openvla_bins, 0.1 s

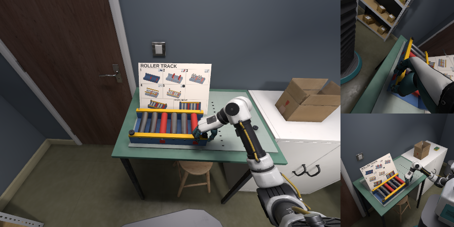R 156 120 667, 0 71 71, -100 -3 3, 33, tips 15 23 124, 24 71 126, 6 71 125, -10 40 66, -21 39 60. Base. Camera 653, 0 -71 -71

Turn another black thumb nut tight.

135 127 128 128 128 128 87 128 128 128 128 128 128 128 128 128 128 128 128 128 128 128 128 128 128
